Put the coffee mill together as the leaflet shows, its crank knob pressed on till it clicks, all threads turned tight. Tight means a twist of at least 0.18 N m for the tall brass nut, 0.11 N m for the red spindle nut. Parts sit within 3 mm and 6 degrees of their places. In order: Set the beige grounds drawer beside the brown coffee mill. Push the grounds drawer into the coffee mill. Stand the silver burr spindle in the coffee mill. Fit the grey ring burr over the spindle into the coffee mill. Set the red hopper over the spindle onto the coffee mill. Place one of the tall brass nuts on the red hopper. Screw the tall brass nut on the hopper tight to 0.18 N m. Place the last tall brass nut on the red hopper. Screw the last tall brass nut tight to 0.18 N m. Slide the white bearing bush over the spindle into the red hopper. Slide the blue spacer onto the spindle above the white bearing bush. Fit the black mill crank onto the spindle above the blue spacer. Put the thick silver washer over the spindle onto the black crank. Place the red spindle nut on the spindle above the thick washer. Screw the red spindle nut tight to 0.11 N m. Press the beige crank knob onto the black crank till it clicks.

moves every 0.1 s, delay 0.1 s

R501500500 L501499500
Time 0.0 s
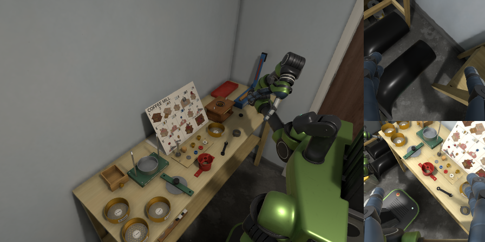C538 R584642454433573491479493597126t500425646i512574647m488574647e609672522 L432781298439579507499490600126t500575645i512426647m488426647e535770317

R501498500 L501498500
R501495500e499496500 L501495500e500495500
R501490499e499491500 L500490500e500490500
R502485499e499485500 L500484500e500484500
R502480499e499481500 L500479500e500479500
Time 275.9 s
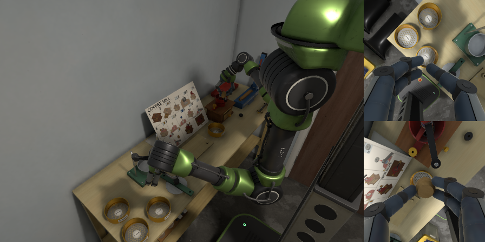C538 R564676543496600508600504500023t500480644i512520646m488520646e620649466 L470668377471596506501494600004t500512646i512490647m488490646e564652359

R514491513
R506495505498500498500
hold
R500499499500500499500
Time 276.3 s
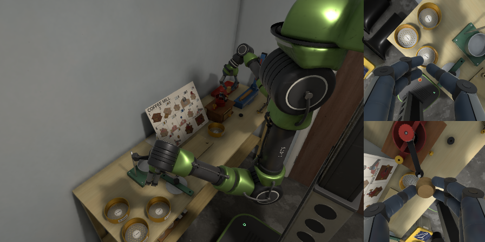C538 R571672549504600500600496499023t500480644i512520646m488520646e618646475 L470668377471596506501495600004t500512646i512490647m488490646e564652359

hold
hold
R497509499500500501500
R494518499
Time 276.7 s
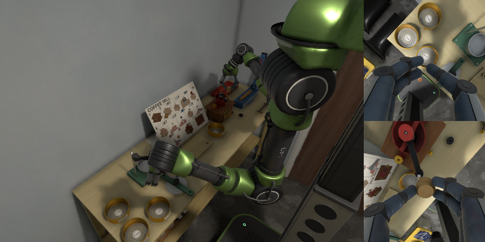C538 R570672549505600500600495499023t500480644i512520646m488520646e618646475 L470668377471596506501495600004t500512646i512490647m488490646e564652359

R493525498
R494525498501499501500
R496521498
R498516499
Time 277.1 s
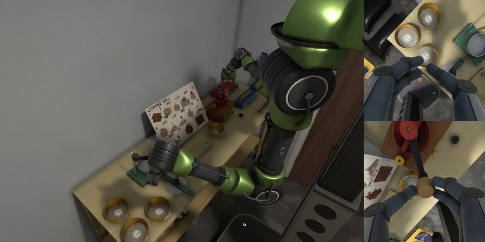C538 R568680549504600500600496500023t500480644i512520646m488520646e618646473 L470668377471596506501495600004t500512646i512490647m488490646e564652359

R500510499
hold
hold
hold
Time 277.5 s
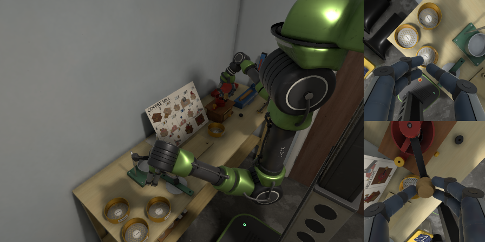C538 R567684549504600501600496500023t500480644i512520646m488520646e618647472 L470668377471596506501495600004t500512646i512490647m488490646e564652359

hold
Rt500513496m500486495
hold
R501498498
hold
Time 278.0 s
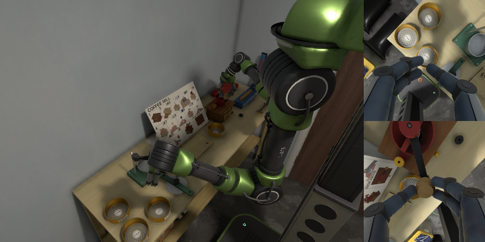C538 R567684549504600501600496500023t500479645i512519646m488519646e618647472 L470668377471596506501495600004t500512646i512490647m488490646e564652359

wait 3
Rt500518493i500485494m500485494
R501500500t500527488i500478491m500477491
R501505500t500528487i500477490m500476490
R501511499i500476490
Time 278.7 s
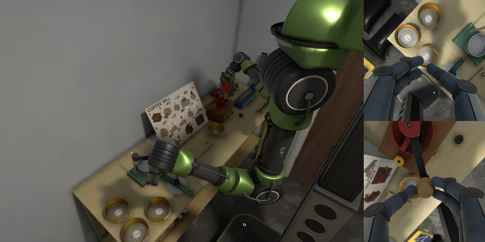C538 R568684549504600501600496500022t500480644i512519646m488519646e618647472 L470668377471596506501495600004t500512646i512490647m488490646e564652359

R500513499
R500513499
R501513500
R501515501
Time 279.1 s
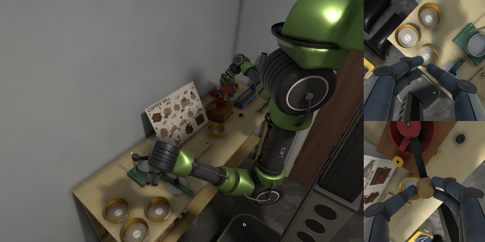C538 R567687548504600501600496500021t500481644i512519646m488520646e619647471 L470668377471596506501494600004t500512646i512490647m488490646e564652359

R501514502t500528486i500477490
hold
R502507503
R502501502
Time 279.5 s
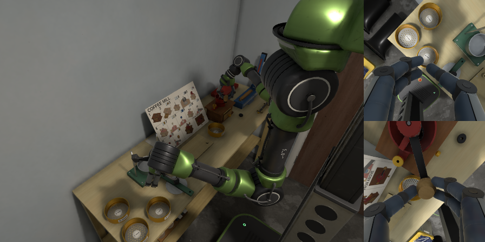C538 R567688548504600501600496500021t500482643i512519646m488520646e618647471 L470668376471596506501494600004t500512646i512490647m488490646e564652359

R502497502
R502493502
R502491502
R502490500
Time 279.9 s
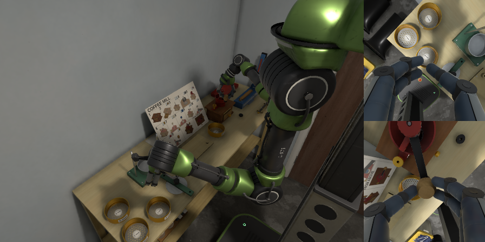C538 R567687549504600501600496500021t500482643i512519646m488520646e618647471 L470668378471596506501495600004t500512646i512490647m488490646e564652359

hold
hold
hold
hold
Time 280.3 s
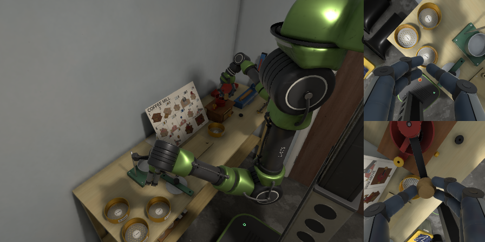C538 R568685549504600501600496500021t500482643i512519646m488520646e618647472 L470668377471596506501495600004t500512646i512490647m488490646e564652359

R500498499
R500499499
R500503499
R501507499
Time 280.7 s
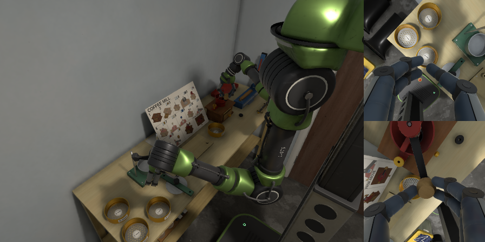C538 R567685549504600501600496500021t500482643i512519646m488520646e618647472 L470668377471596506501495600004t500512646i512490647m488490646e564652359

R501507499
hold
R501501499
hold
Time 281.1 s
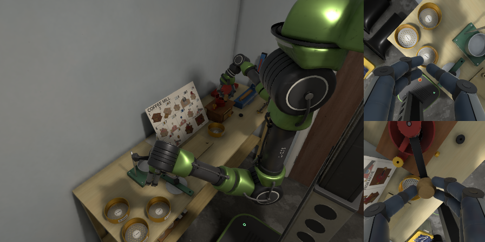C538 R568687549504600501600496500021t500482643i512519646m488520646e619647472 L470668377471596506501494600004t500512646i512490647m488490646e564652359

hold
Rt500514495i500487496m500487496
Rt500499500i500499500m500499500
Rt500499500i500501500m500501500
Rt500498500i500503500m500503500
Rt500498500i500504500m500503500
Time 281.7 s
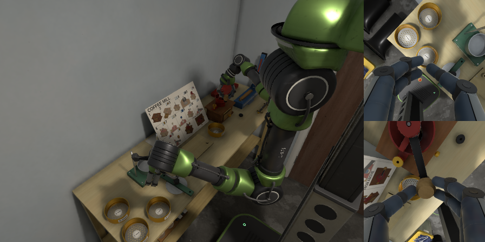C538 R568687549504600501600496500025t500479644i512520647m488522647e619647471 L470668377471596506501494600004t500512646i512490647m488490646e564652359

Rt500494500i500507500m500505500
Rt500493501m500505500
Rt500495501m500503500
hold
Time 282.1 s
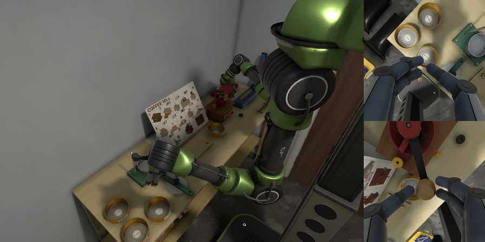C538 R568687549504600501600496500035t500474644i512526647m488527647e619647471 L470668377471596506501495600004t500512646i512490647m488490646e564652359

Rt500499501
R506499499500499501500
R516499499499496503500
R528499502499491504500
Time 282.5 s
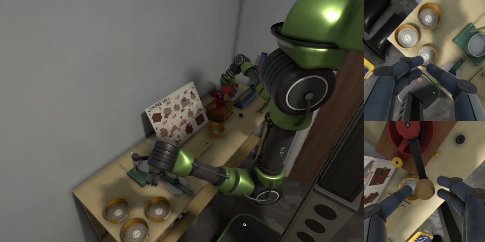C538 R569687549503600501600497501039t500471645i512528647m488528647e619647471 L470668377471596506501495600004t500512646i512490647m488490646e564652359

R537499507499487503500
R540499514499485501500
R539500521500484500500
R535499527500483500500
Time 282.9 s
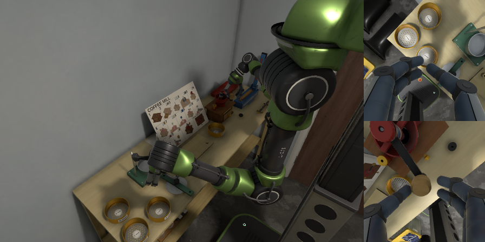C538 R581687552500600500599500516040t500471646i512528647m488528647e622647473 L470668377471596506501494600004t500512646i512490647m488490646e564652359

R530500532500483500500
R524499536500483500500
R518499539500484499500
R512499539500485499500
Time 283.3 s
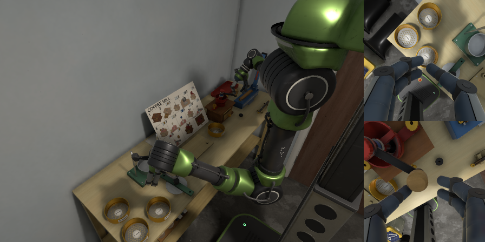C538 R591687563499600500593501537040t500471646i512528647m488528647e624643484 L470668377471596506501495600004t500512646i512490647m488490646e564652359

R506499538500486500500
R501498533500487500500
R498498528501489500500
R496498523501491500500
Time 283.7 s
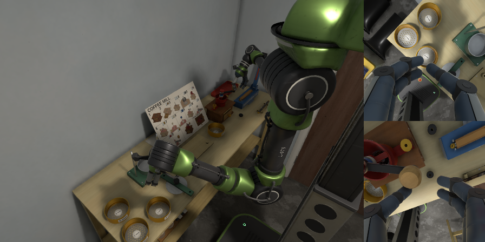C538 R593687577500600499586501552040t500471646i512528647m488528647e622633499 L470668378471596506501495600004t500512646i512490647m488490646e564652359

R494498519501493500500
R494498515501494500500
R494499512501495500500
R495499510500495500500
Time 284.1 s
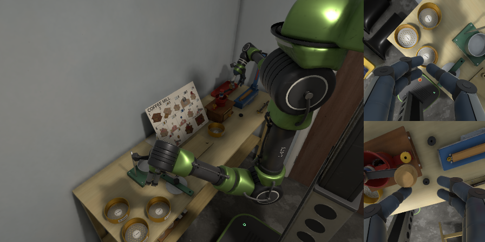C538 R591687584500600500581501559040t500471646i512528647m488528647e620625509 L470668377471596506501495600004t500512646i512490647m488490646e564652359

R495499507500496500500
R496498506500497500500
R496498505501498500500
R497498504501498500500
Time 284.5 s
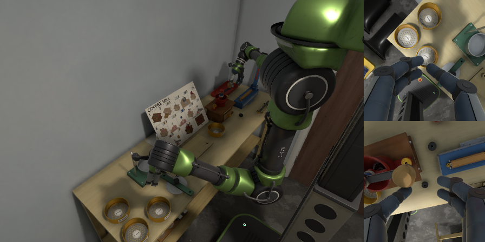C538 R589687587500600499578501563040t500471646i512528647m488528647e619619514 L470668378471596506501495600004t500512646i512490647m488490646e564652359

hold
R500499499
R501499498500500500500
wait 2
R500498499
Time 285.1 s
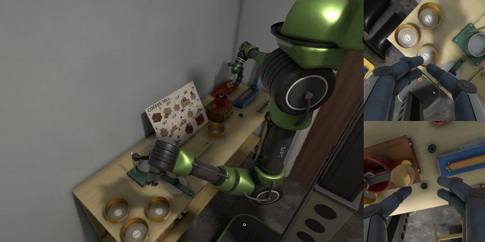C538 R589687588500600500577500564040t500471646i512528647m488528647e618617515 L470668377471596506501495600004t500512646i512490647m488490646e564652359

R500497499t500496500i500504500m500504500
R501489497t500490500i500510500m500510500
R503480495501501500500t500490500
R505472491503505502500
R505469486506509503500
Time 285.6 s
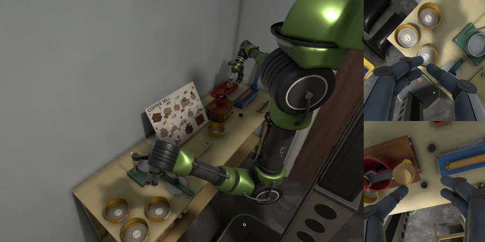C538 R589684588500600500577500564054t500464646i512535647m488535647e618618514 L470668378471596505501495600004t500512646i512490647m488490646e564652359

R506470482508513504500
R505473479509515505500
R505476478510516505500
R505478479510516505500
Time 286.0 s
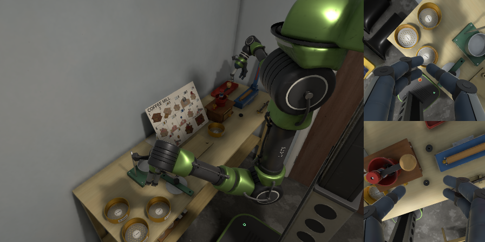C538 R591674583496599509585498553059t500461646i512538647m488537647e622630503 L470668377471596505501495600004t500512646i512490647m488490646e564652359

R505480481509514505500
R504483484507512505500
R503489489
hold
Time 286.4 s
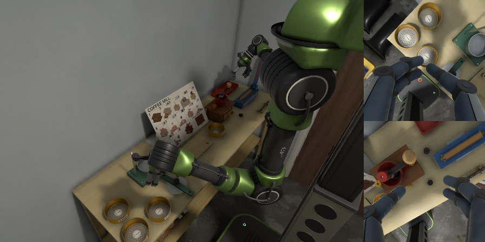C538 R592667577493597522593498537059t500461646i512538647m488537647e625639490 L470668377471596506501495600004t500512646i512490647m488490646e564652359

R500498498501501500500
R500500499
hold
hold
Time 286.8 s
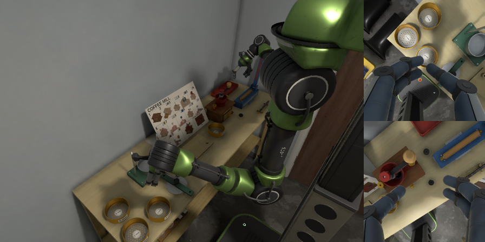C538 R592666576493597524594499534059t500461646i512538647m488537647e625640488 L470668377471596506501495600004t500512646i512490647m488490646e564652359

hold
hold
hold
hold
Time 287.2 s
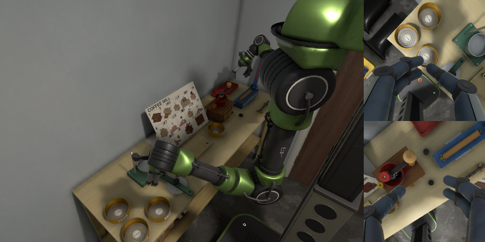C538 R592666576493597524594499534059t500461646i512538647m488537647e625641488 L470668377471596506501495600004t500512646i512490647m488490646e564652359

hold
hold
hold
hold
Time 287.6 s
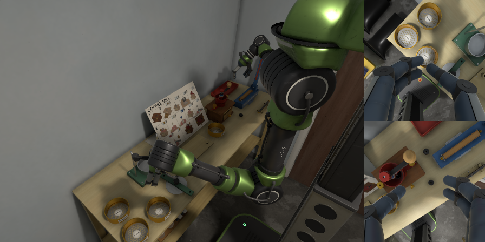C538 R592666576493597524594499534059t500461646i512538647m488537647e625640488 L470668377471596506501495600004t500512646i512490647m488490646e564652359

done
